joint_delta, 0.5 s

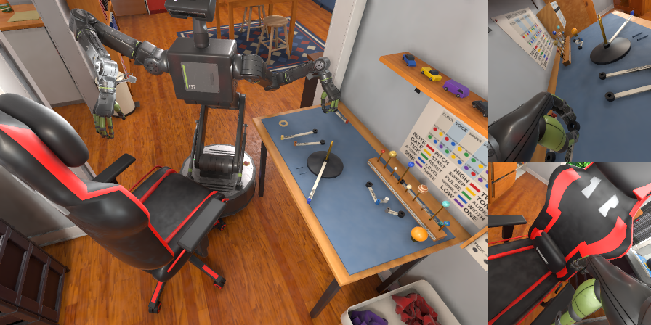R joints -1 120 8 136 83 -50 61, 379 -289 910, 0 0 -100, 100 0 0, 96, tips 15 -12 123, 21 106 124, 4 106 125, -13 107 122, -28 104 102. L joints -48 13 105 113 73 -90 -19, -30 605 779, 5 -3 -100, -71 -71 -1, 16, tips 15 -30 124, 24 -61 125, 7 -61 125, -10 -40 60, -21 -40 54. Torso joints 260. Base. Camera 1136 338 1604, -67 -9 -74, -13 99 -1

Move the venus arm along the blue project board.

R502501501499504499497500t500500500 L544392470666489488533485t502481495i499508498m499510496r499498497l500499497 T498 B500500500
